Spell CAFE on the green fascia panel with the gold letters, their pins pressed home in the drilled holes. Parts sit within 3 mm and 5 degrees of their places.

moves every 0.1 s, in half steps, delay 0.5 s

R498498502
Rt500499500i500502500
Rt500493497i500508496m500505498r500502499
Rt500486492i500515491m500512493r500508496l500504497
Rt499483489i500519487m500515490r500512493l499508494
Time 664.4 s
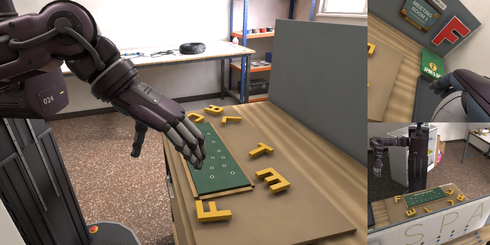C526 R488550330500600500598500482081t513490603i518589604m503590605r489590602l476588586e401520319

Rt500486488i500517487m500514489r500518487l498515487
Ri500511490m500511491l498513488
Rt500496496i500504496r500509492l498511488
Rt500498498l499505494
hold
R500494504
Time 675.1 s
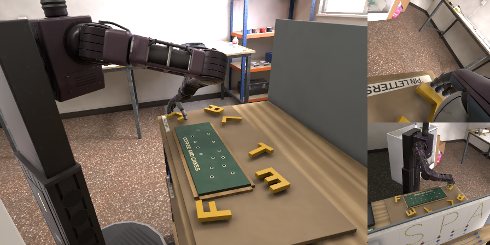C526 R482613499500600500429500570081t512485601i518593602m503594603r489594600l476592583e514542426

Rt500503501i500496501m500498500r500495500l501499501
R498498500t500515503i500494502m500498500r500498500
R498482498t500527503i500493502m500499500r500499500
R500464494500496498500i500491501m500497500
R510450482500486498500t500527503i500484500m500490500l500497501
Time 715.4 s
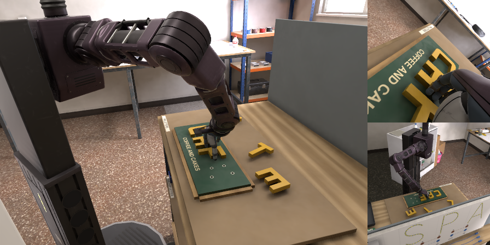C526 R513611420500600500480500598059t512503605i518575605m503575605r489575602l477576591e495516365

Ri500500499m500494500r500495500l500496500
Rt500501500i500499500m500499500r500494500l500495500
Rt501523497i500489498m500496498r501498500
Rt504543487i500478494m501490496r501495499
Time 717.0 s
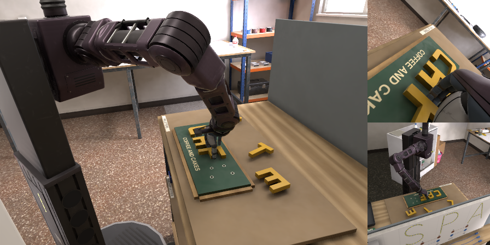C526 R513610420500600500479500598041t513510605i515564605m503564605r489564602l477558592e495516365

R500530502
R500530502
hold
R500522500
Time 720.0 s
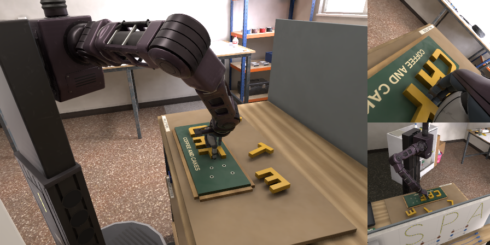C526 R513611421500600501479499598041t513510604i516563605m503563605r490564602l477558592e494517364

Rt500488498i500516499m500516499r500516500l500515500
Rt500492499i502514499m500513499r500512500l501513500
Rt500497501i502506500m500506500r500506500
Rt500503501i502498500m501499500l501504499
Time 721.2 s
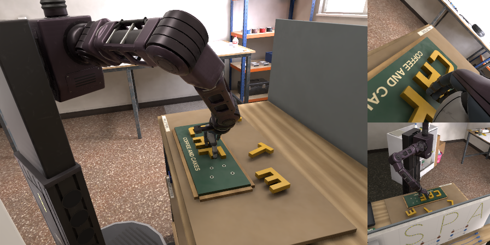C526 R514606420500600499482500598065t513500605i518577606m503578605r489578602l478577591e492514363

R567498445498570498500
R567498445498570498500
R567498445498570498500
R567498445500570500500
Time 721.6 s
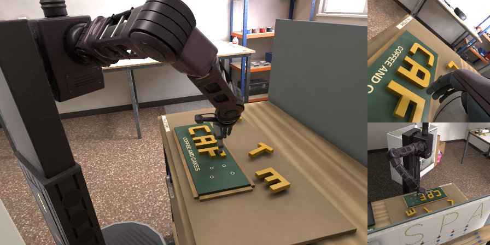C526 R520600414499600500506500600064t513501605i518578605m503578605r489578602l477576591e488509360

R563506447500568500500
R563514449500566500500
R557524455498560498500
R547532463498550498500
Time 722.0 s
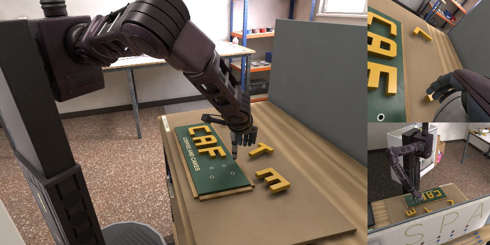C526 R534599403500600500551501586064t513501605i518578605m503578605r489578602l477576591e486507359

R531534473498536498500
R520530486500522500500
R510520492500510500500
hold
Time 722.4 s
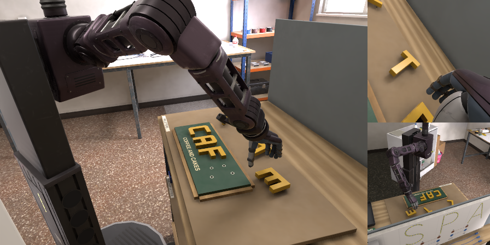C526 R548602391499600500586501551064t513501605i518578605m503578605r489578602l477576591e490506362

hold
hold
R498508504498500498500
R500516506
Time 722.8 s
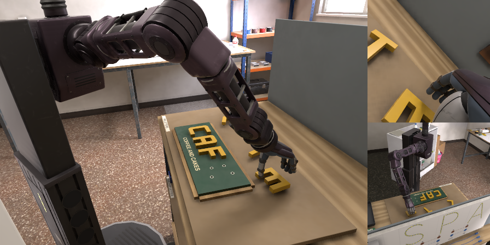C526 R553608386499600500594501534064t513501605i518578605m503578605r489578602l477576591e493511364

R500524504
R500522502
hold
hold
hold
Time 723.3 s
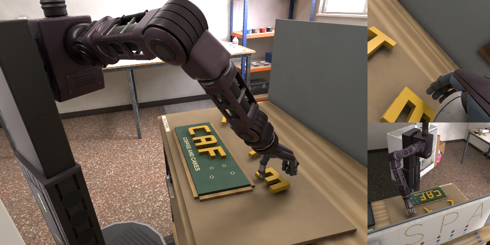C526 R553608386500600500594500534064t513501605i518578605m503578605r489578602l477576591e493511364

R500502504t500506500i500494500m500494500r500495500l500496501
R500506504502500500500t500512500i500488500m500488500r500489500l500488500
Rt500512500i500488500m500488500r500489500
Rt500511500i500489500m500488500r500489500
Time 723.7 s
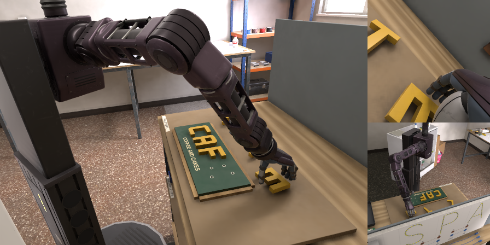C526 R553613387500600499594500534064t513501605i518578605m503578605r489578602l477576591e494515364

Rt500499500i500497500m500494500r500491500l499496499
R498496502t500509499i500497499m500499499r500499499l499500500
R498482502t500520497i500494499m500499499r500498499
R496464502500498500500t501529494i500491498m500498498r500498499l500502500
R486450506500486500500t501525495i500489499m500495499r501498500
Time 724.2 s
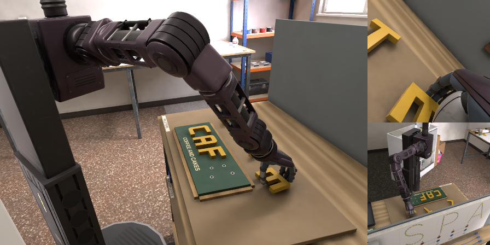C526 R553614387500600500594500534046t513510605i518568605m503568605r489569603l478565592e494516364

R474444513500474500500t501525495i500485498m500491499r501497500l501498500
R462446517500458500500t500524495
R450456519500444500500m500491498l500498500
R442474523500434500500e451508461
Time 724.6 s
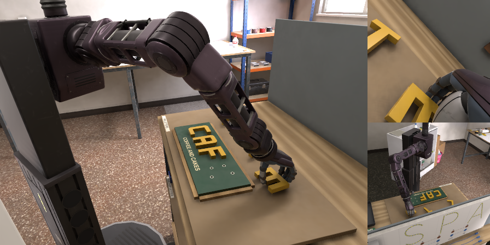C526 R553612387500600500594500534044t513511605i518567605m503567605r489566602l476563592e493514364

R440488525500430500500
R438498525500428500500
R438500525500430500500
R439500527500428500500
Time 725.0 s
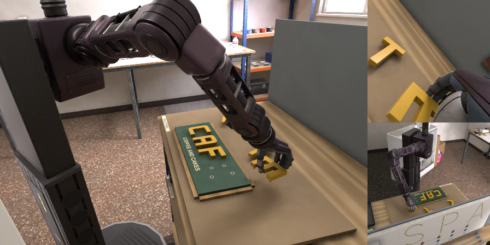C526 R548602389500600500585500553043t514512605i518567605m503567606r490567602l477562592e487507359

R438500525500430500500
R440508525500432500500
R444516523500436502500
R452526521500444502500
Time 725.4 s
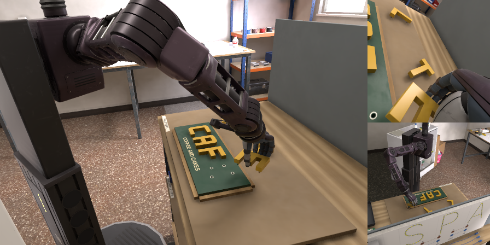C526 R536599393501600500552500586042t514511605i518566605m503567605r490567602l477562591e480511354

R462532517500456500500e518522510
R474530513500472500500e518524510
R484524508500484500500e516518510
R492514504498492500500e510512506
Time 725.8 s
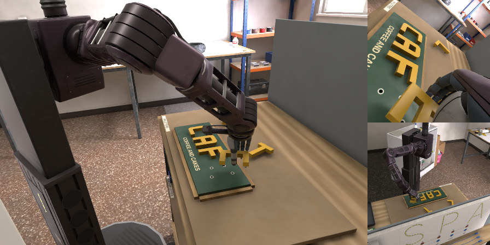C526 R524600398501600500508500600042t514511605i518566605m503567605r490567602l477562591e481513354

Re506506504
hold
Rt499525494m501492498
hold
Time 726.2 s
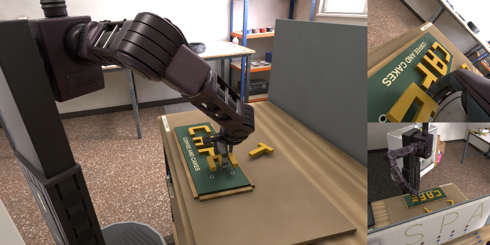C526 R518606400500600501481499598042t514511605i518566605m503567605r490567602l477562591e484516356

R498500500
R498504498500500502500
R498504498
R498504500
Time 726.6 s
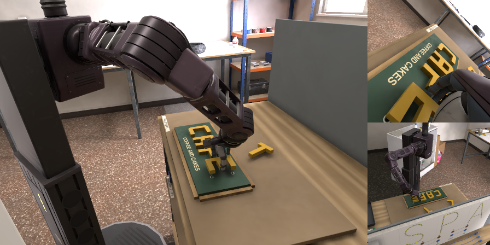C526 R517608400500600500478500598042t514511605i518566605m503567605r490567602l477562591e484517356

R498504500
R498504502
R500506502
R500508502
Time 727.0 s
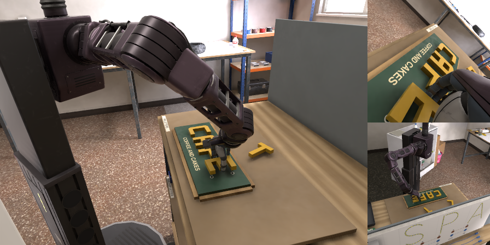C526 R517608400500600500478500598043t512511604i518566605m504567605r490567602l477562591e485517356

R500508502
R498510502t501525494
R498508502
hold
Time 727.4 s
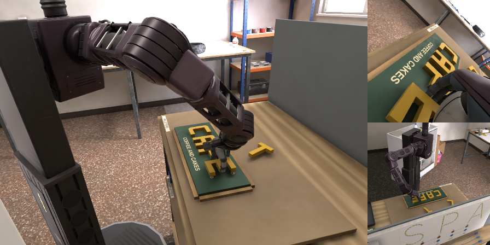C526 R517609400500600500478500598043t512511604i518566605m504567605r490567602l477562591e485517356

hold
R500504502t502531492i499483497m500490498r500496499
R500510502t505546481i499474493m500486496r500493499
R500516502t506551475i499470491m500483495r500492499
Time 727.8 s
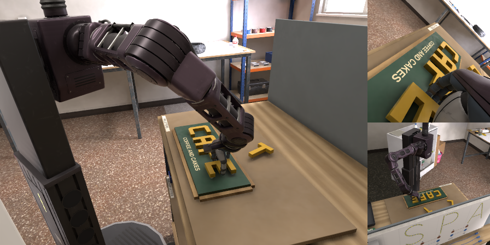C526 R517611400499600500478500598043t513511604i518566605m504567605r490567603l477562591e486518357

R500522502t507552473i499469490m500482495l500498500
R500526502l500497500
R500530502t506552473
Rl501496500
R500528500
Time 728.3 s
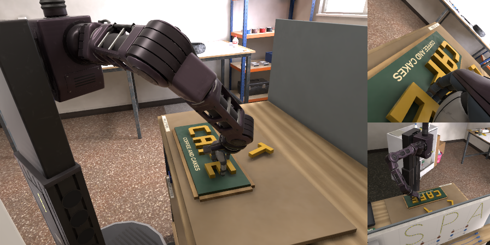C526 R517612400500600500479499598042t513512604i518566605m504566605r490567602l477562591e487519357

R500518500
R500506500
R500498500
R498494500
